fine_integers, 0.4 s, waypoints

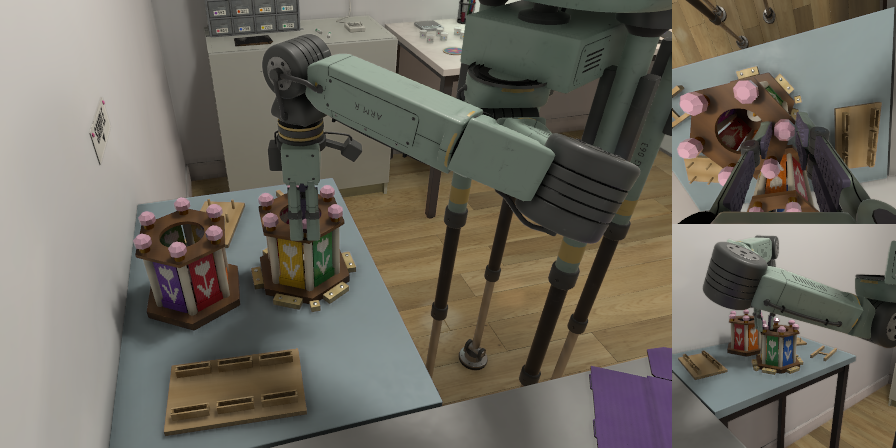R 578 -97 158, 0 0 -100, 65 76 0, 31. Base. Camera 958 420 617, -53 -61 -59, -76 66 -1
57787,-9742,15845,10869,29431,13,3056,0,0,0

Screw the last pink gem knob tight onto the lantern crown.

57794,-9719,15811,1731,31371,-86,3058,-10,4,1
